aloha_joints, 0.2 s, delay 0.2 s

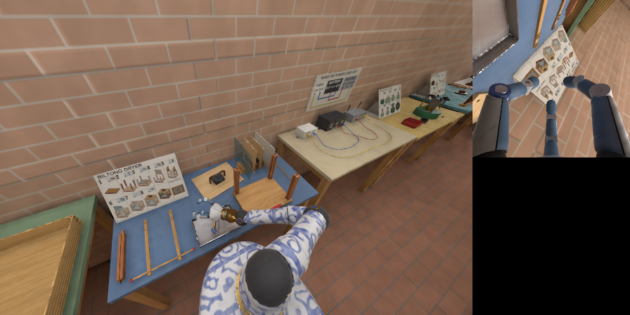R joints 81 107 51 122 -90 -14 -41, 505 89 843, 69 70 -17, 5 19 98, 46, tips 0 -31 147, 27 15 147, -27 15 147. Torso joints 585. Base. Camera 14 112 1616, 66 -35 -67, -47 -88 0
[1.420, 1.869, 0.883, 2.125, -1.575, -0.242, -0.713, 0.32, 0.000, -0.031, 0.147, 0.027, 0.015, 0.147, -0.027, 0.015, 0.147, 0.585, 0.000, 0.000, 0.000]

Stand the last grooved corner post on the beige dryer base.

[0.968, 1.547, 0.805, 2.168, -0.901, -0.501, -1.382, 0.32, 0.000, -0.031, 0.147, 0.027, 0.015, 0.147, -0.027, 0.016, 0.147, 0.586, 0.000, 0.000, 0.000]
